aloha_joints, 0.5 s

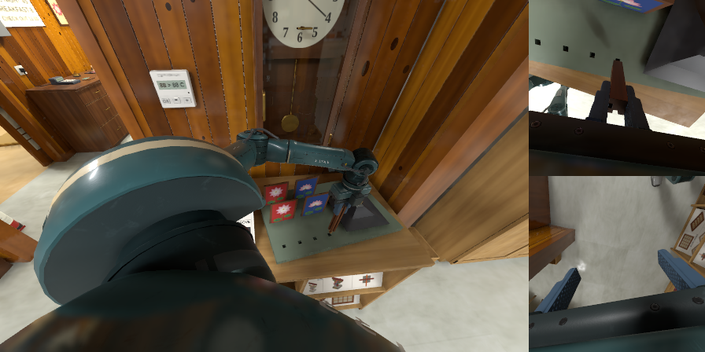R joints 94 5 76 113 81 101 61, 229 -542 1137, 0 0 -100, 0 100 0, 110. L joints 63 46 -73 89 -108 87 114, 495 262 922, 0 0 -100, 96 -28 0, 20. Torso joints 480. Base. Head 59 41. Camera 73 72 1416, 39 64 -66, 86 -52 0
[1.093, 0.808, -1.272, 1.549, -1.891, 1.511, 1.990, 0.18, 1.643, 0.090, 1.318, 1.967, 1.406, 1.768, 1.059, 1.00, 0.480, 0.000, 0.000, 0.000, 1.028, 0.722]

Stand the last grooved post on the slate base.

[1.317, 0.909, -1.191, 1.710, -1.704, 1.764, 1.977, 0.00, 1.644, 0.090, 1.318, 1.968, 1.406, 1.768, 1.058, 1.00, 0.480, 0.000, 0.000, 0.000, 1.026, 0.721]
